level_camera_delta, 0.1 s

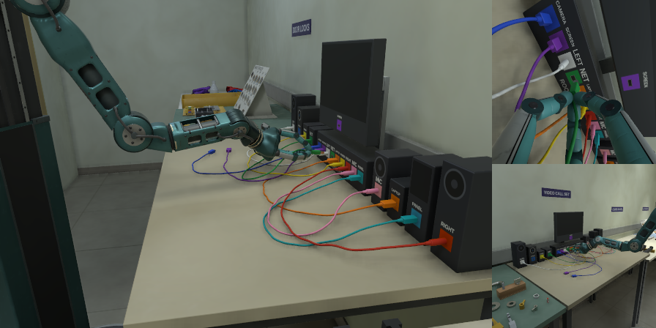R 169 295 1033, 96 26 11, 26 -61 -75, 2, tips 0 -11 154, 7 4 154, -8 4 153. Base. Camera 1210, -1 30 95, 100 3 0

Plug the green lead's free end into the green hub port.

R511512501500500500498t500504498i493497497m501500500 B500500500
